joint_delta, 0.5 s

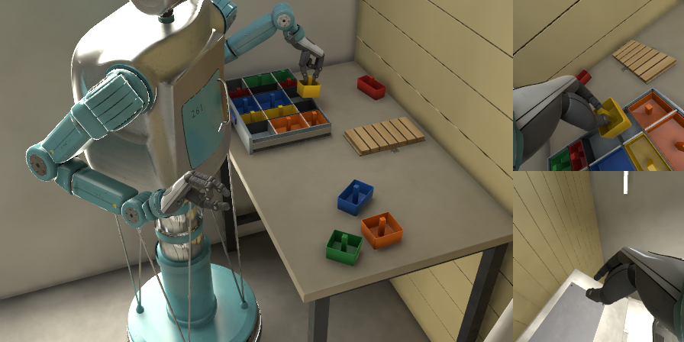R joints -48 -1 11 139 -5 35 15, 307 -268 291, 99 1 -11, 11 0 99, 11, tips 15 28 125, 15 65 126, 6 43 74. L joints -26 23 59 128 46 -91 19, 231 520 141, 0 -23 -97, -75 -64 15, 2, tips 15 -35 124, 16 -58 125, 7 -45 62. Torso joints 356. Base. Camera 755 -1087 1107, -32 71 -62, 92 39 -3

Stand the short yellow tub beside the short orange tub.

R500500500500500500500501t500500500i500500500m500500499 L493478488514497505500498t501490497i502510497m500501501 B500500500
